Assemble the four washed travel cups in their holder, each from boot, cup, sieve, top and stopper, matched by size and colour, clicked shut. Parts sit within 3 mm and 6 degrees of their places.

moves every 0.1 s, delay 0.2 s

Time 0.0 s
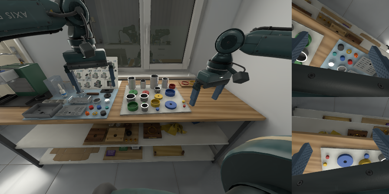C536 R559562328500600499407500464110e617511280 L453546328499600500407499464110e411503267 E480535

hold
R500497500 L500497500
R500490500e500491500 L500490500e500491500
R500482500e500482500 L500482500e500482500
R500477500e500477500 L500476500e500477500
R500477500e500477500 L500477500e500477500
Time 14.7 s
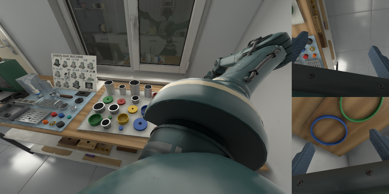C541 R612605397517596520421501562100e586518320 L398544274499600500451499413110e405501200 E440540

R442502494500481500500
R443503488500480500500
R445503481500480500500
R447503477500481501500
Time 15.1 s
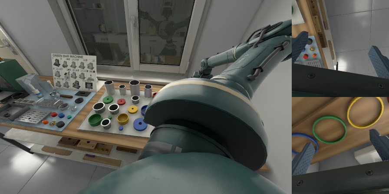C541 R588606396511596524407501537100e584512319 L398544274499600500451499413110e405501200 E440540

R448503472499481501500
R450503470499481500500
R451503468500481500500
R451502467500480500500
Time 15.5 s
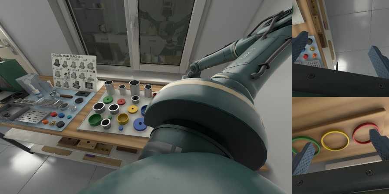C541 R567607386503597526401501510100e583506316 L398544274499600500451499413110e405501200 E440540

R452502467500480500500
R451503468499480500500
R450503470499481501500
R448503472499481501500
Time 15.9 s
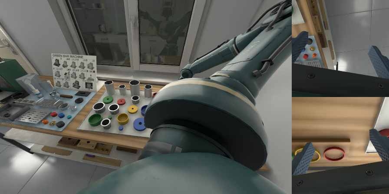C541 R547608372496596526402501482100e580501315 L398544274499600500451499413110e405501200 E440540

R447503474500481500500
R446504477500481500500
R445507480500481500500
R449510483500482501500
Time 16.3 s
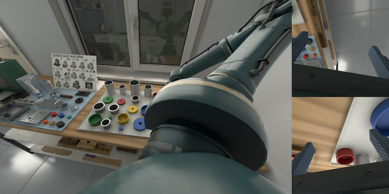C541 R525609360489597524410501455100e578504322 L398544274499600500451499413110e405501200 E440540

R463513488500487501500
R479513493500493500500
R491509497500497500500
hold
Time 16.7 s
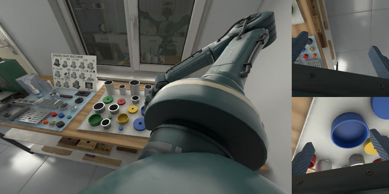C541 R508612354484597521422501438100e574512330 L398544274499600500451499413110e405501200 E440540

hold
hold
hold
R494503506
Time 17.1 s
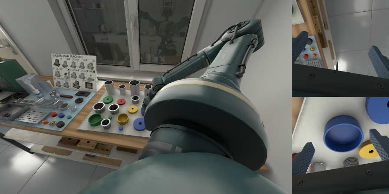C541 R506615353484597520423501436100e573515333 L398544274499600500451499413110e405501200 E440540

R489507512
R488512512
R491515509
R495517504
